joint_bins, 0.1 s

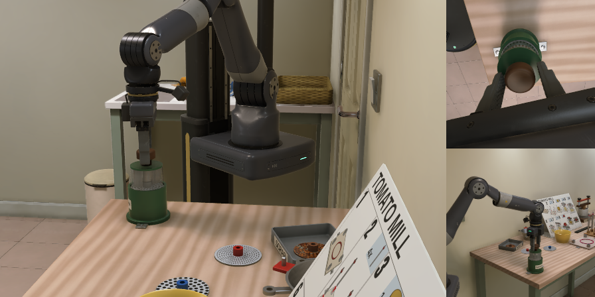R joints 69 45 62 1 73 58, 260 -514 143, 1 0 -100, 79 -61 1, 50. Torso joints 539. Camera 1267 -1150 477, -74 62 -26, 65 76 0

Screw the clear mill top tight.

128 128 128 128 128 86 116 128
